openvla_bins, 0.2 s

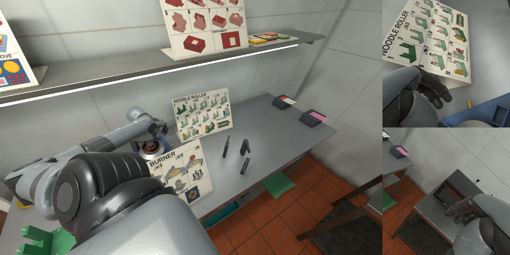R 567 190 62, 0 73 68, 81 -40 43, 96, tips 17 -13 122, 29 106 123, 6 107 125, -18 107 121. L -177 44 822, -11 72 69, -60 51 -62, 47, tips 17 -15 123, 26 -79 125, 6 -79 125, -13 -40 66. Base. Head 54 43. Camera 768, 0 -73 -68

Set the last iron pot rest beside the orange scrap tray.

128 128 128 128 128 128 255 128 128 128 128 128 128 128 128 128 128 128 128 92 127 128 133 105 109 126 128 128 128 128 128 128 128 128 128 128 128 128 128 128 128 128 128
